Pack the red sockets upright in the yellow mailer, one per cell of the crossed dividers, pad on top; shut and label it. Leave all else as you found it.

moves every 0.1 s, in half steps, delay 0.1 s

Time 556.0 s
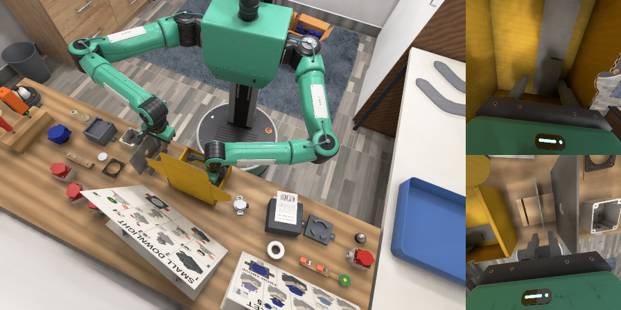C562 R440722371494600497409496542020e375670435 L494744343500600500541500591065e586692355

L502502500500500500475
hold
hold
hold
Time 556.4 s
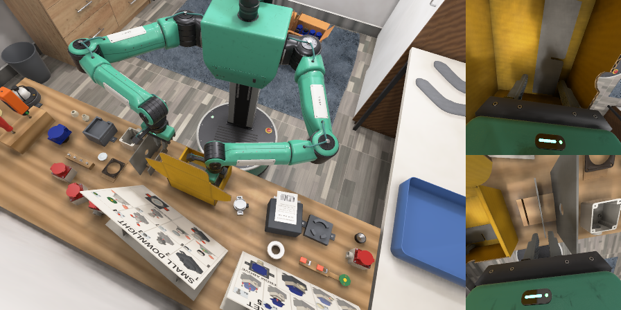C562 R440722370494600497409496542020e375670435 L494744343500600501541499591065e585692355

hold
hold
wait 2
L500492500
L500478500
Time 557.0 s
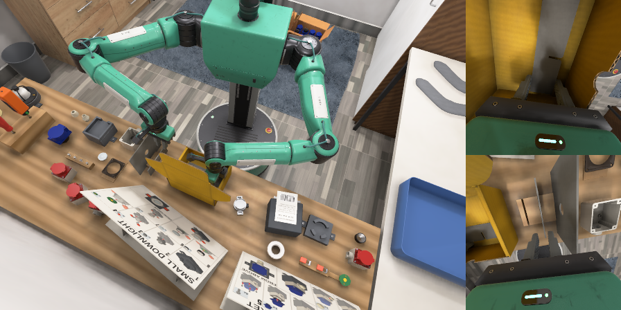C562 R440722370494600497409496542020e375670435 L494744343500600500541499591049e585692355

L502464502498500502500
L502454502
L502440502
L502426502
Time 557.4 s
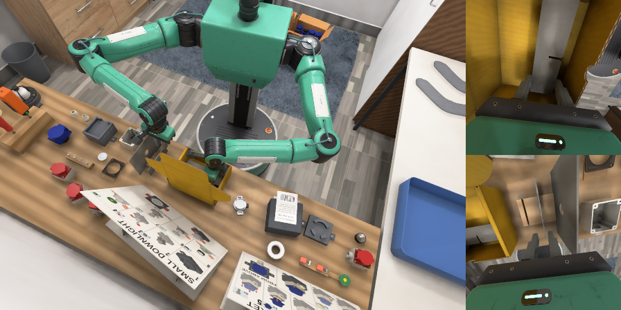C562 R440722370494600497409496542020e375670435 L493738343500600499541501591049e586689355

L503418505
L503420505502498500500
L502440511510492502500
L503462517519486506500
